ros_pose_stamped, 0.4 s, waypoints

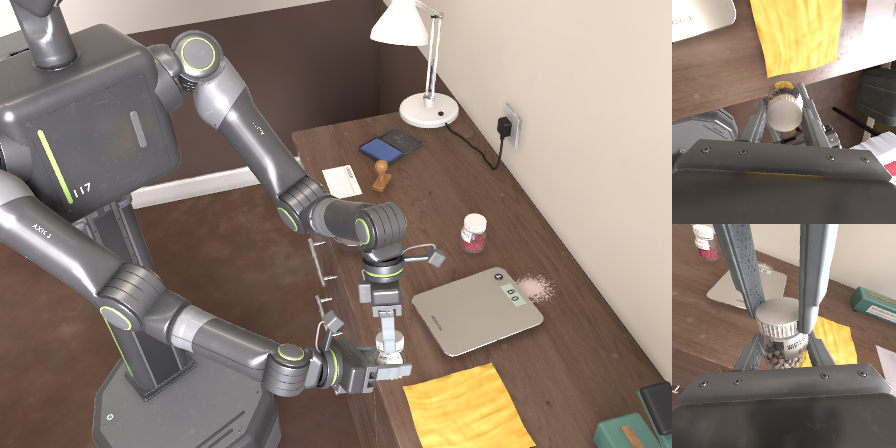R 676 188 92, 31 86 -41, 93 -19 32, 54. L 660 193 140, 27 -21 -94, 69 -64 34, 46. Camera 1159 -299 1038, -58 46 -67, 67 74 -7
right_pose: {position: {x: 0.6756, y: 0.1882, z: 0.0920}, orientation: {x: -0.592, y: -0.596, z: -0.492, w: 0.227}}
right_gripper: {position: 0.0543}
left_pose: {position: {x: 0.6599, y: 0.1927, z: 0.1405}, orientation: {x: 0.903, y: 0.395, z: 0.082, w: 0.150}}
left_gripper: {position: 0.0456}

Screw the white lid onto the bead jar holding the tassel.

right_pose: {position: {x: 0.6732, y: 0.1889, z: 0.0970}, orientation: {x: -0.583, y: -0.611, z: -0.481, w: 0.237}}
right_gripper: {position: 0.0456}
left_pose: {position: {x: 0.6581, y: 0.1934, z: 0.1388}, orientation: {x: 0.913, y: 0.374, z: 0.083, w: 0.142}}
left_gripper: {position: 0.0363}
